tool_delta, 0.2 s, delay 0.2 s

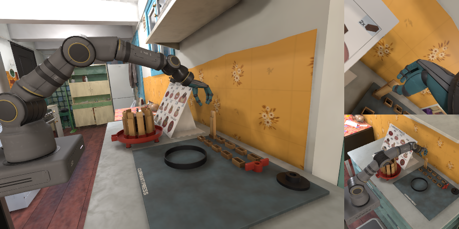R 131 107 723, 18 98 5, 96 -19 22, 18, tips 12 24 105, 18 55 105, 3 55 106. Base. Camera 282, -2 20 98, 100 8 0

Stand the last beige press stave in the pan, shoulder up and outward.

R487530529497502489499t500500500i500500500m500500500 B500500500
